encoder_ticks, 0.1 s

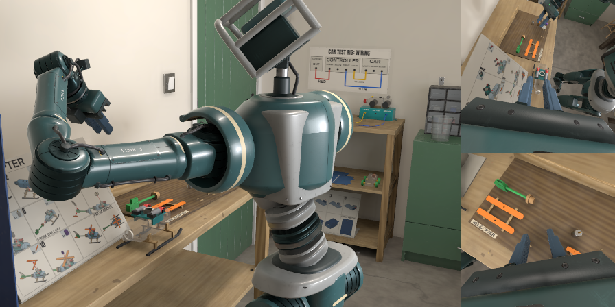R joints 67 60 -72 105 -96 55 -12, 521 -201 954, 37 45 -81, 80 -60 3, 36. L joints 103 86 -72 116 -47 81 -35, 358 265 1193, 20 -67 -71, -96 -27 -1, 21. Torso joints 407. Base. Camera -645 951 1423, 64 -73 -24, -75 -66 2
2812,2727,1230,3243,952,2678,1911,36,3223,3027,1230,3368,1512,2973,1645,21,407,0,0,2048

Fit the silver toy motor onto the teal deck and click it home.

2768,2776,1256,3195,990,2593,1872,36,3224,3026,1230,3368,1512,2973,1645,21,407,0,0,2048
